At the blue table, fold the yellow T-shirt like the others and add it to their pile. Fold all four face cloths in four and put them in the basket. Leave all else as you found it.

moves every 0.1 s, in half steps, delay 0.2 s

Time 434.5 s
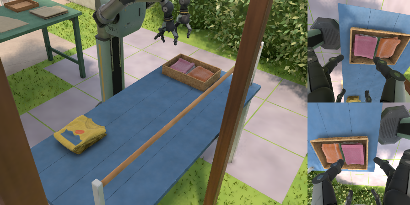C538 R532721701511599500421508560078t500452645i523603629m500547647r477603629e466633657 L556721733503599489580491440078t500548645i523397629m500453647r477398630e564638814

R484498511t500495500m500505500 L485498510t500505500m500495500
R487500509t500498500m500501500 L487498509t500502500m500499500
R490500507t500495500m500504500 L488498508501500502500t500505500m500496500
R492500506t500499500m500501500 L490500507t500501500m500499500
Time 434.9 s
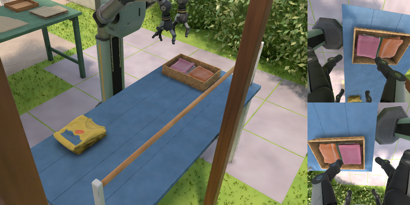C538 R529721703510599501420508560085t500448645i523603629m500551647r477603629e465632656 L553721736502599489580492440085t500552645i523397629m500449647r477398630e563638816

R493500505t500496500m500504500 Lt500505500m500496500
R495500503501500502500t500493500m500507500 L495500503t500507500m500493500
R496500501t500490500m500510500 Lt500510500m500490500
Rt500488499m500511499 Lt500512499m500489499
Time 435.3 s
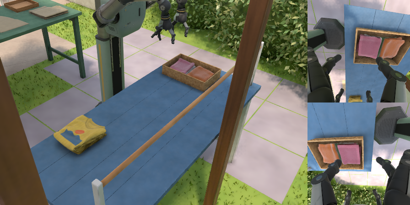C538 R527720704510600501421507560092t500445645i523603629m500554647r477603629e465632656 L552720737501599490580493440092t500556645i523397629m500446647r477398630e563638816

Rt500488499m500512499 L497502499t500512500m500488500
Rt500487499m500512499 Lt500513499m500488499
Rt500492501m500510500 Lt500507501m500490500
Rt500496501 Lt500505501m500495500
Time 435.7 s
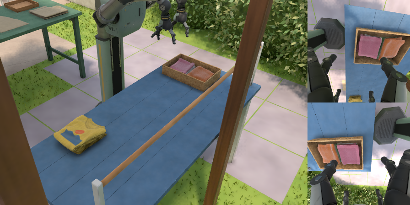C538 R527720704509600501420507560123t500430645i523603629m500571646r477603629e465632656 L552720737501599490580493440124t500571645i523397629m500429647r477398630e563638816

Rt500496500 Lt500504500
hold
hold
hold
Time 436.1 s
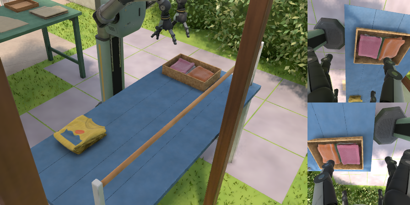C538 R527720704509600501420507560126t500425645i523603629m500574647r477603629e465632656 L552720737501599490580493440126t500575645i523397629m500426647r477398630e563638816

hold
hold
hold
hold
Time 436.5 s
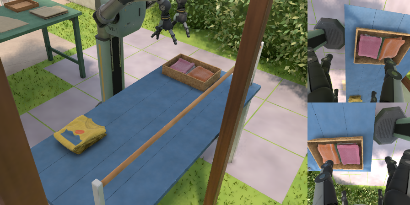C538 R527720704509600501420507560126t500424645i523603629m500574647r477603629e465632656 L552720737501599490580493440126t500576645i523397629m500426647r477398630e563638816

hold
hold
hold
hold
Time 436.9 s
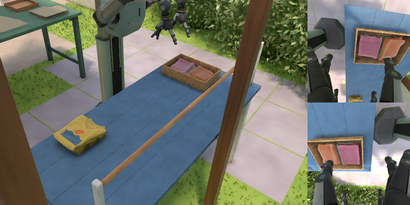C538 R527720704509600501420507560126t500424645i523603629m500574647r477603629e465632656 L552720737501599490580493440126t500576645i523397629m500426647r477398630e563638816

done
